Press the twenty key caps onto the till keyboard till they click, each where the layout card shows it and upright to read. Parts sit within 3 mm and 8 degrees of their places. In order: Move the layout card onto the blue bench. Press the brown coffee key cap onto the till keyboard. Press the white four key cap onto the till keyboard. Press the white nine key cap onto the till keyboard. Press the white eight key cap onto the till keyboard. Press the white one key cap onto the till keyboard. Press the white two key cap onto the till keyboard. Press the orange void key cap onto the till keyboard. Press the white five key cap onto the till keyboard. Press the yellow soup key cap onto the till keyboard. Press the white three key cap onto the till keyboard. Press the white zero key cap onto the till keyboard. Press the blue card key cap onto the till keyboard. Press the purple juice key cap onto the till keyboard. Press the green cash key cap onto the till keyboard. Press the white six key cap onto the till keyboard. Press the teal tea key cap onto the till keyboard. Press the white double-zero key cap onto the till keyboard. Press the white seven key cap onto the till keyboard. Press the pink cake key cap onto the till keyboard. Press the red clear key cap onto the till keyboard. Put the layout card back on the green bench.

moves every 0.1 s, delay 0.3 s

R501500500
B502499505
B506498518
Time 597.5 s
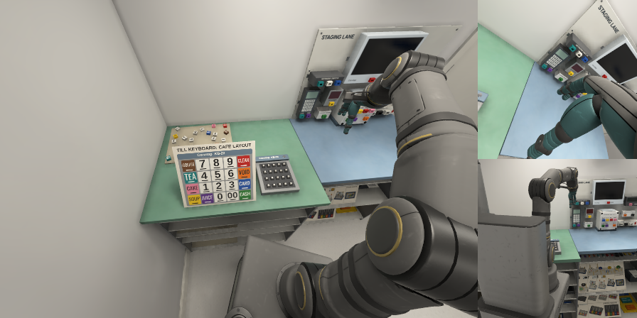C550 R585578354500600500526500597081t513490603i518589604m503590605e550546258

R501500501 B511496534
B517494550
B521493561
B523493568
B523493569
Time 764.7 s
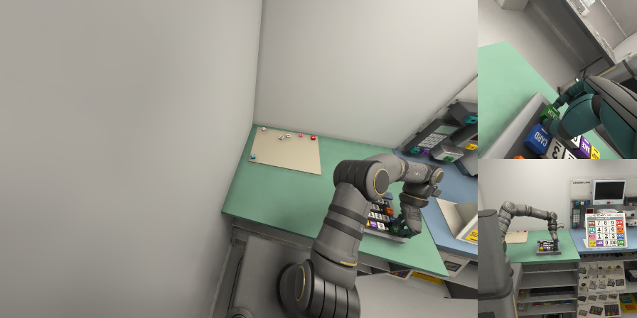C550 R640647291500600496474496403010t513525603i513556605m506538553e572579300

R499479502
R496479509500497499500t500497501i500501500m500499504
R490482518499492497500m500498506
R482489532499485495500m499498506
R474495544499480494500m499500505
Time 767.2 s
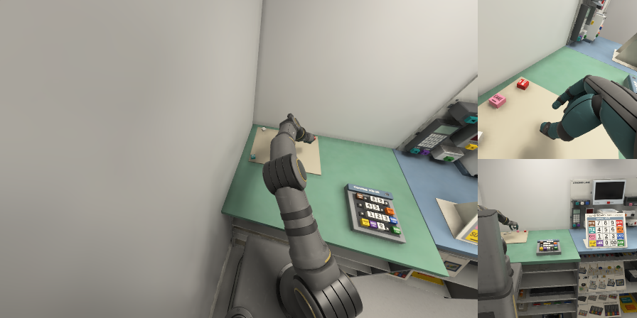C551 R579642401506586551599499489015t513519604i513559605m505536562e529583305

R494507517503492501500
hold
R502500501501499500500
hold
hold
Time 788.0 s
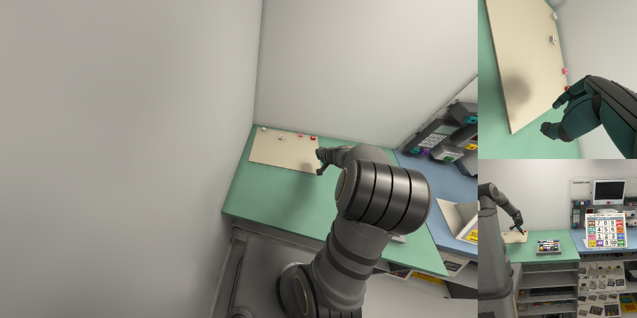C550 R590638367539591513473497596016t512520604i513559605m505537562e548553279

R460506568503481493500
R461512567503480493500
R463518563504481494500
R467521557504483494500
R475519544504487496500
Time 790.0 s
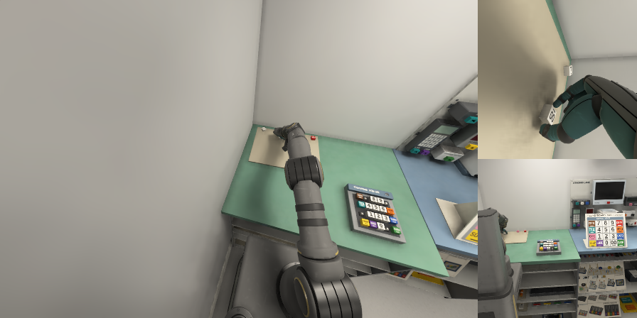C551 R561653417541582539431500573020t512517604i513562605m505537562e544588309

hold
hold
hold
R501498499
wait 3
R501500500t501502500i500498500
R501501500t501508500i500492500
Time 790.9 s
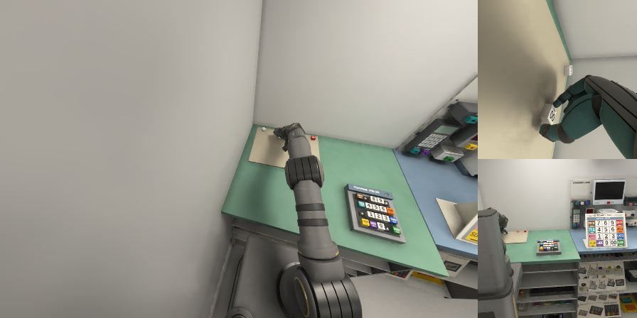C551 R561653417541582539431500572019t512517604i513562605m505537562e544587309

Rt500511500i500489500
Rt500510500i500489500
R500495500t500507499i501492498m500500499
R501490499t502518493i503481492m500500497
R501483500t504529486i506471484
R501479498500501500500t504530486m500500497
R503474494500507500500t504532485i506471485m500500497
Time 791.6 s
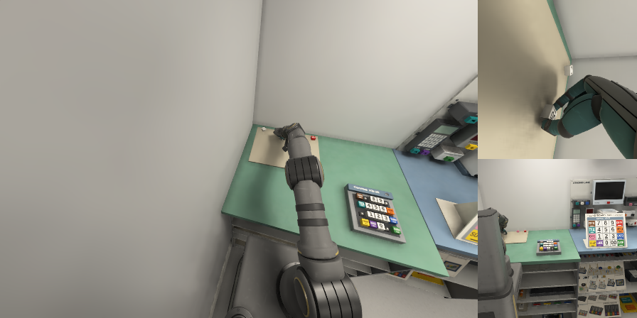C551 R561653417541582539431500573009t513524605i513554606m505537562e544587309

R507472486500515500500
R513474475500526500500m500500497
R518480465500536500500
R524488456499546500500
R528493452500552500500m500500498
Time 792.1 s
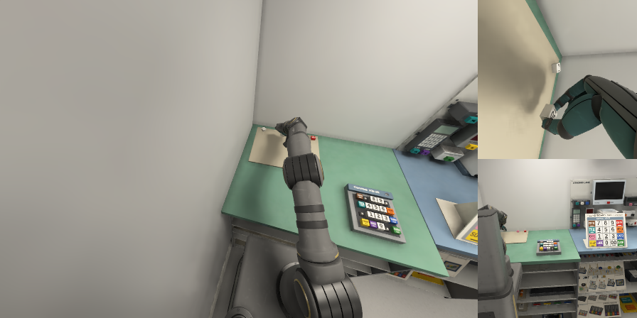C551 R563642413547582532443500582007t513525604i513553605m505537557e537579305

R530494450500556499500
R529494452501555498500e454558498
R524495460501545498500m500501498e472555502
R518498470500534498500e488544505
R515499477499525499500e497538506
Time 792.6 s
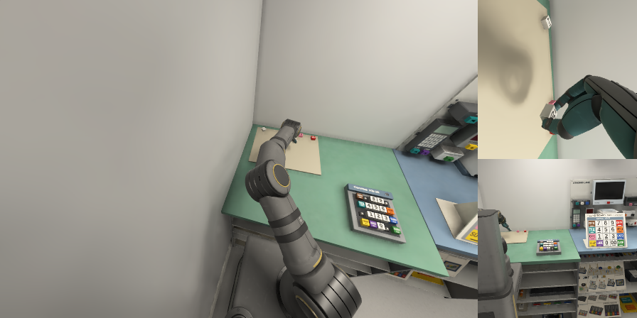C550 R574639393556583495508501600007t513525604i513553605m505537554e512590300

R515500479499523499500e503548508
R517498480500522499500
R511500484500517500500e532583513
R504502491e531566509
R497506498498502501500
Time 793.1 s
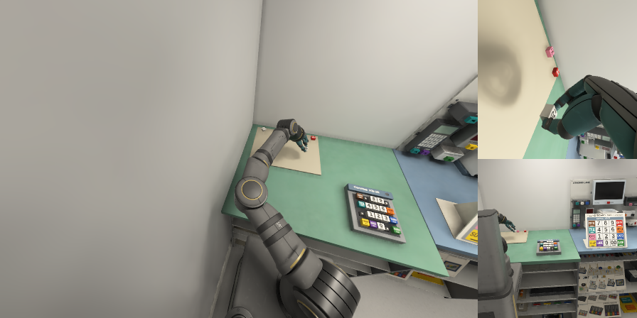C550 R582638379548582470554499584008t513525604i513553605m505538553e510611303

R498502500
hold
hold
hold
hold
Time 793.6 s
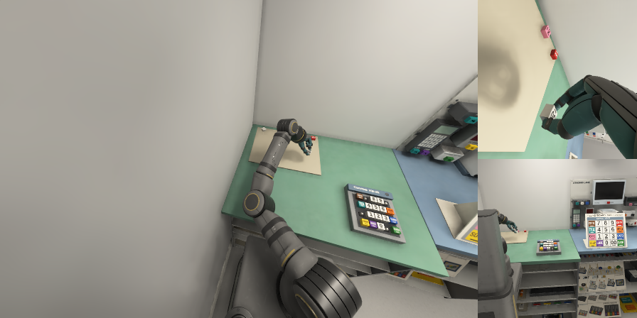C551 R583638376544582464563500577008t513525604i513553605m505538553e518627305

R508499495504502504500e496496499
R515499489509505508500e492490499
R526499481517510514500e488482498
R533500474522513518500e490480499
R538501468527517521500
R538501466529519522500
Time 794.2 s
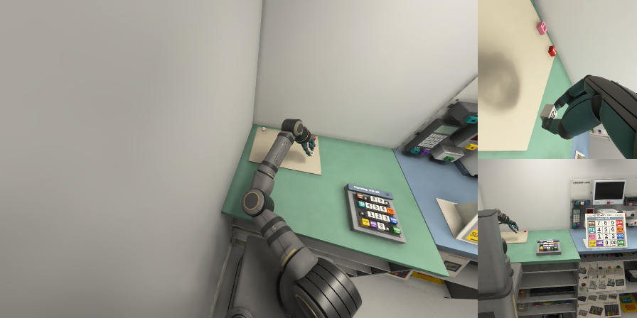C551 R587638373535589470568498574008t513525604i513553605m505538553e516624305

R536500466530521520500e495472500
R532500467529521517500e494455498
R526500468527522514500e491438492
R521501470525522512500e495433488
R517501472523522510500e501429482
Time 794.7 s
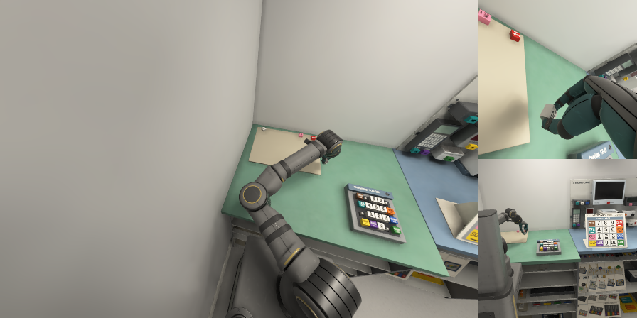C551 R602639360501600508587495549008t513525604i513553605m505538553e513612305

R514500473521521508500e506432478
R510500474518521506500e513429470
R507499475515521505500e519431465
R504500477513522504500e533427455
R502500478510522503500e545431449
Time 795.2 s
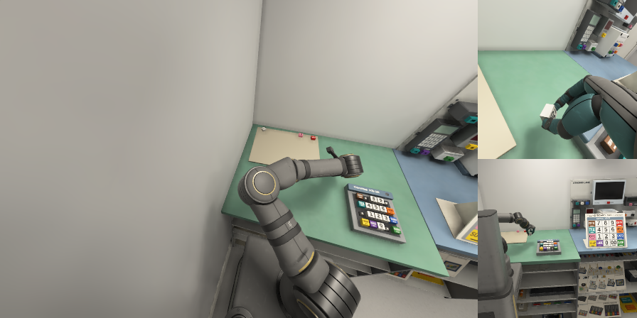C550 R609639348496589544599497516008t513525604i513553605m505538553e514581297

R500499480507521503500e557439445
R499497482505519502500e550458453
R498497482503519502500e538474464
R496498482501521502500
R496498482498523503500
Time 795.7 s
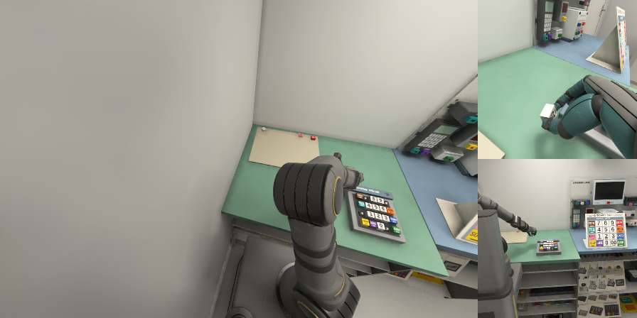C550 R610638340508581558599502484008t513525604i513553605m505538553e532553275

R495498481496525505500
R495497481493526507500
R496497480492527509500
R496498480490528511500
R497498480488529514500
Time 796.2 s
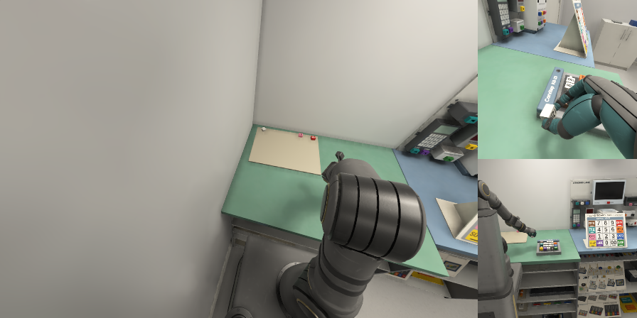C550 R608637331523583550587506450008t513525604i513553605m505538553e541548268

R499498479487531517500
R501499478486532520500
R503500477486533524500
R506501476487534528500
R509502473489535532500
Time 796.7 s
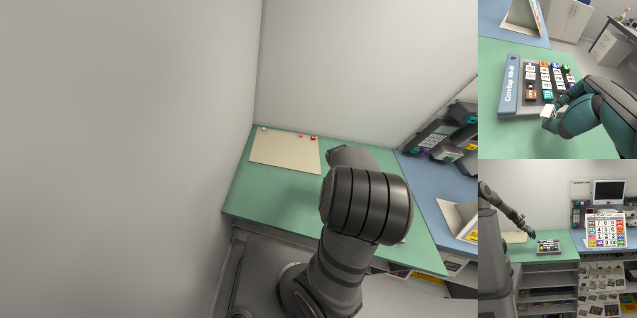C550 R607636319518596520549509413008t513525604i513553605m505538553e541551275

R513503470490535536500
R516504468493534539500
R518505468497532539500
R517506471500528534500
R514505476502521527500
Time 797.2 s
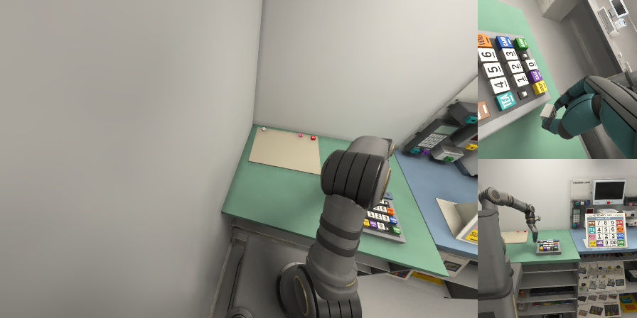C550 R609637307478597505499505400008t513525604i513553605m505538553e556561290

R509504484502514518500
R504502491
hold
hold
R500500500500500500500
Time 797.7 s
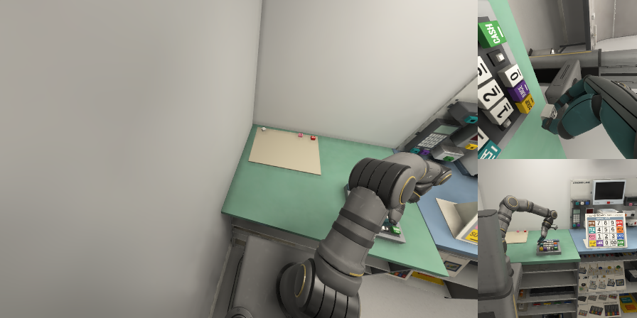C550 R613638298446582519467500406008t513525604i513553605m505538553e574571292

hold
B500496500
Rt503532484i506471486 B500483500
B499467500
B499456500
B499454500
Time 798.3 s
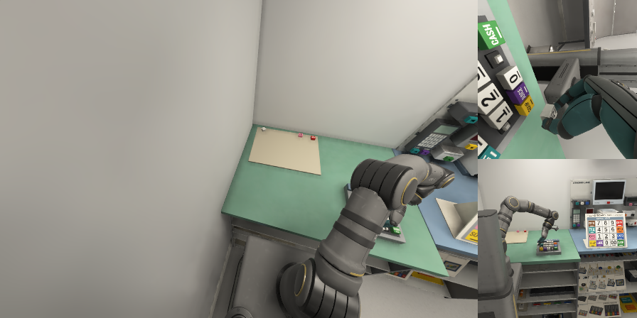C551 R613638298446582519467500406008t513525604i513553605m505538553e577571292

Rt503530486i506469485 B500461500
B500476500
hold
hold
hold
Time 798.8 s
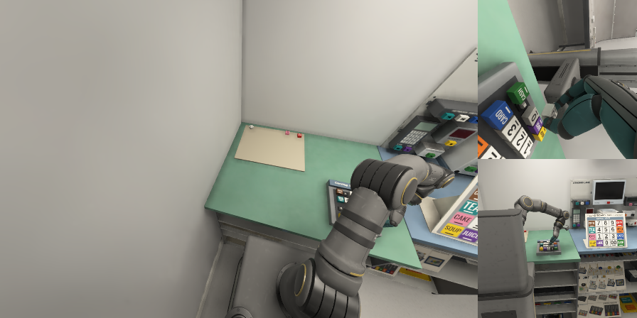C550 R612639298446582519467500406007t513526604i513554605m505538553e574571292

hold
hold
hold
R501507501498501501500
R503514502496502502500
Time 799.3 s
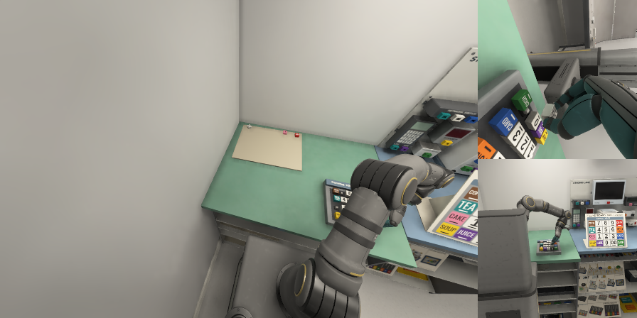C550 R613638298446582519467500406007t512526604i513554605m505538553e575571292

R503518502
R502516501
R500512501
R499510500
R500509500
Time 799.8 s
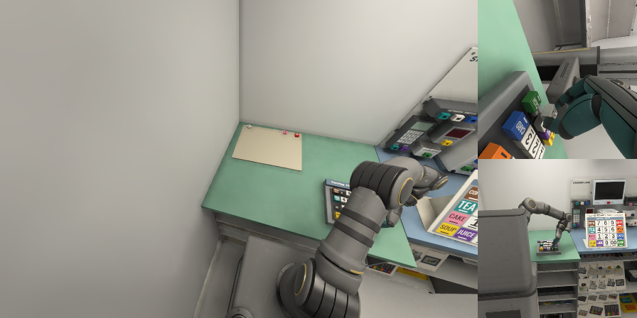C550 R613644298445582517465496406007t512526604i513554605m505538553e577575294

R500510500
R500510500
R500509500
R500508501
hold
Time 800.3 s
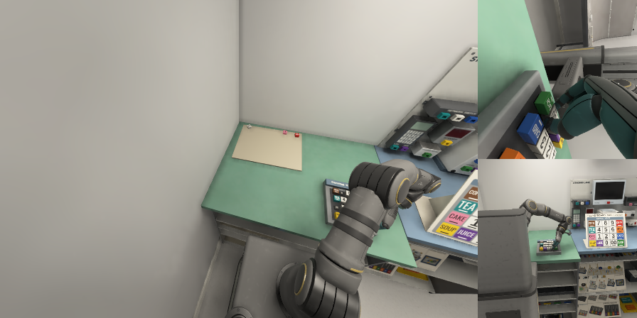C550 R613648298445582517465496406007t511527603i513554605m505538553e578577295

hold
Rt508529486i506469484
R499505501
Rt507523491i505475490
R499501501t502508498i501491498
R499498501t500499500i500501500
R499497501t500499500i500501500
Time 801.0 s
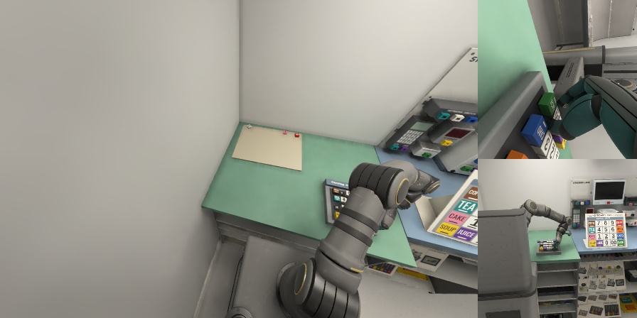C550 R614649298445582517465496406007t509527603i513555605m505538553e578578295

R499496501500500501500t499498500i500501500
R499493501t499497500i500501500
R499489500t499495500i500503500
R500484500i500504499
R500480501500499499500t500497500i500502500m500500501
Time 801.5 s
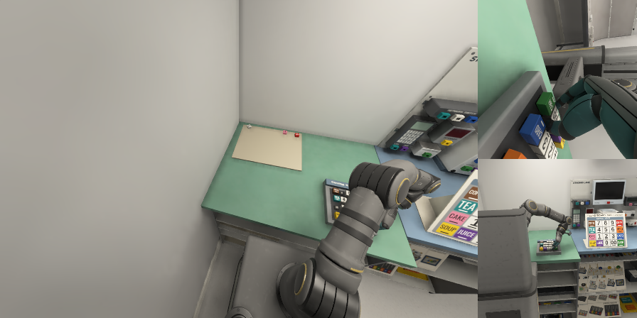C550 R613648298445581517465496406010t509525603i512557606m505538553e578577295

R496480509499495497500t502498501i501500500m500499504
R490483520498490494500t503499501i500499500m500498506
R481489536497483490500t503499501m500499506
R473494549497476485500i500499500m500500505
R466497561498469481500m500500502
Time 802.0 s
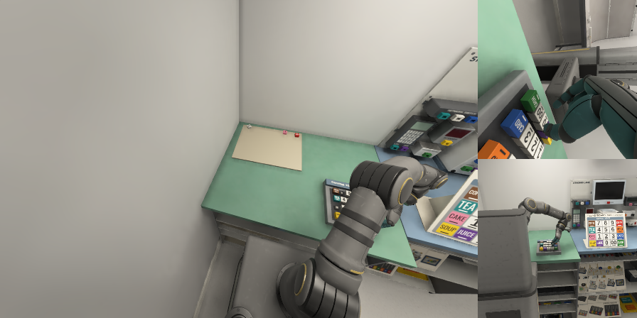C550 R612640300446583515468496405016t509520604i513560606m505537555e574573294

R462498568500465478500t501500500m500500502
R460498571503464477500m500500502
R460499571505463477500
R459499570508463478500
R460500569510463479500
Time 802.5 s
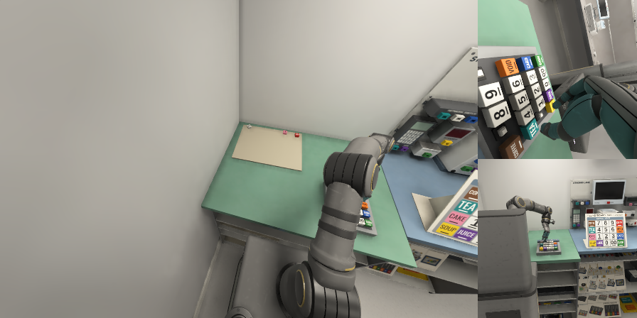C550 R600638324468595493509496401016t512519604i513559605m505536561e555572300

R460499568513463481500
R461500568515463482500
R462500567518463484500
R463501567520462486500
R464500566521462488500
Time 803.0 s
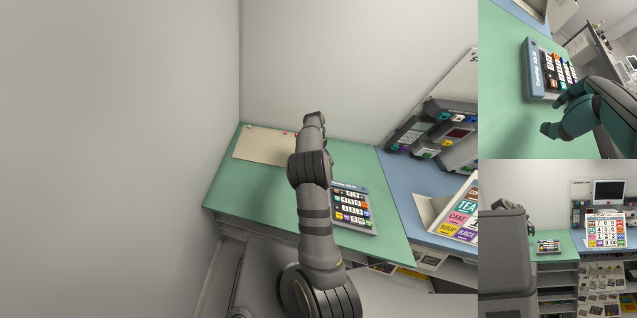C551 R583638355504600499561497421016t512519604i513559606m505536562e536575302

R465500566522462490500
R466501566523462493500
R467501566524462496500
R468502566524462499500
R470502566524462502500
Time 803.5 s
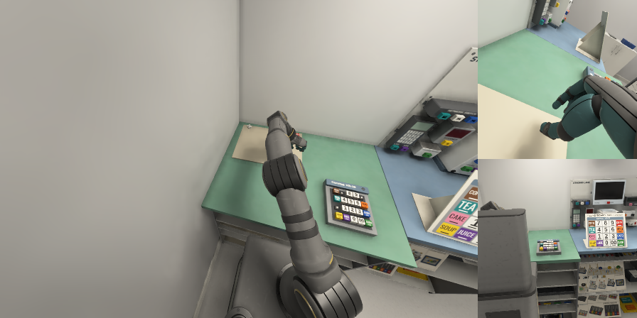C551 R565638390512591539596498473016t512519604i513559606m505536562e525577300

R473503563522464504500
R477504557520468505500
R483506545516475505500
R489508533512482505500
R497506518507490503500
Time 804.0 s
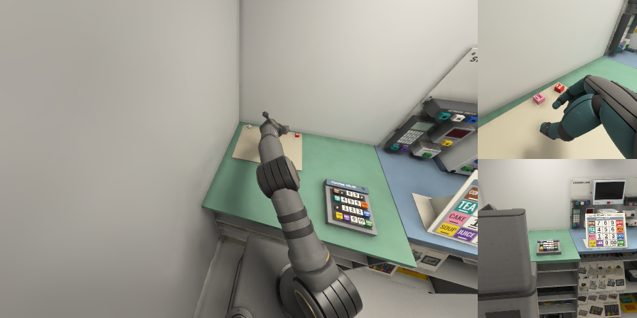C551 R551639417484575565597500524016t512519604i513559606m505536562e527583304

R502503508
hold
hold
hold
hold
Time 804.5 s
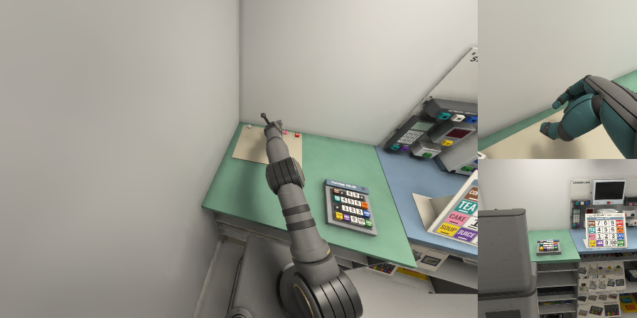C551 R545641428466565568590500544016t512519604i513559606m505536562e532589308

hold
R502500499
R502500499
hold
hold
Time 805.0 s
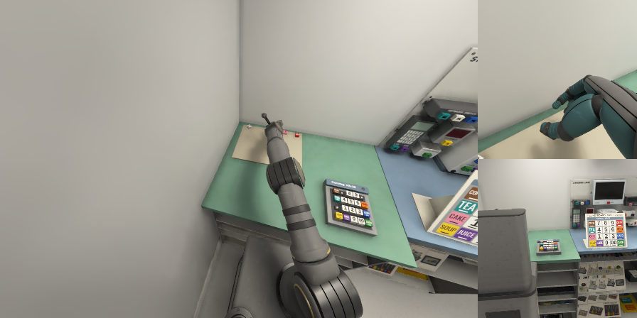C551 R546641428466564569590500544016t512519604i513559606m505536562e532589308

B500504500
B500516500
B500533500
R498500501500499500500 B500546500
B500550500
B500546499
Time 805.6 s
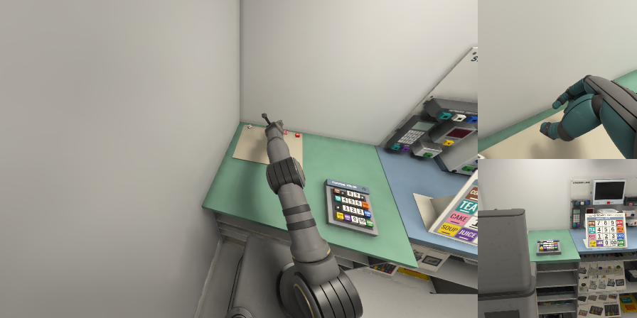C550 R545641428466564569590500544016t512519604i513559606m505536562e528589309

B501535499
R502499499 B501518500
hold
hold
hold
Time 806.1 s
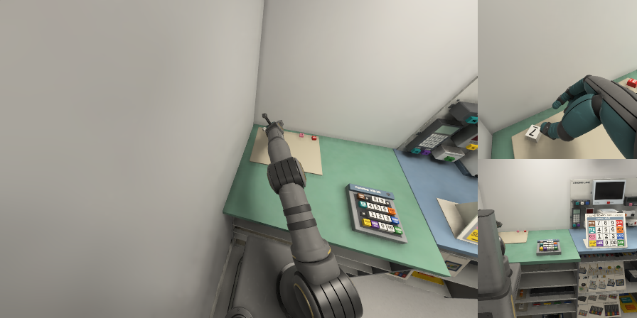C551 R547641428466564568589500545016t512519604i513559606m505536562e533588308

hold
hold
hold
R494511512t500497500i500503500
R488524524
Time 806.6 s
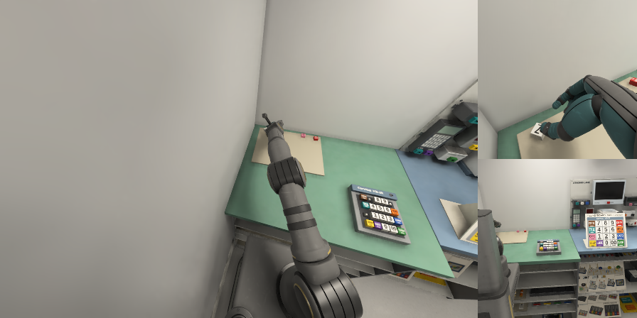C551 R546641428466564568589500545016t512519604i513559606m505536562e533589308

R488530524
R494526513
R498517503
R500513500
R500507500
